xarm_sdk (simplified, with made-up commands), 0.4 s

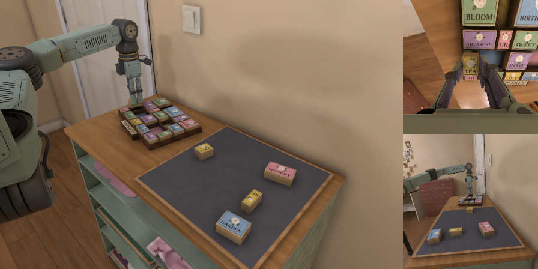R 792 264 72, 0 0 -100, -44 -90 0, 33. Base. Camera 107 -429 494, 73 42 -53, 50 -87 0
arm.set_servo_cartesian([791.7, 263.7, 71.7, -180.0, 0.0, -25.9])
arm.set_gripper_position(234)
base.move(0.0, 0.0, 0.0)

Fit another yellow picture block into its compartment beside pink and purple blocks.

arm.set_servo_cartesian([791.8, 263.7, 52.3, -180.0, 0.0, -26.4])
arm.set_gripper_position(164)
base.move(-0.1, 0.0, 0.0)
